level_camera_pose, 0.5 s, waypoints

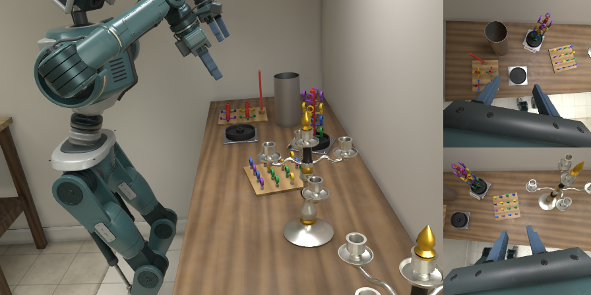R -42 255 1020, 42 90 10, 23 0 -97, 39. L -19 253 1536, 40 91 -12, -29 0 -96, 68. Base. Camera 1439, -4 41 91, 100 10 0
R490564505542590510523500403039 L495563634540591488471500404068 B500500500

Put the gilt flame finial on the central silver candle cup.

done
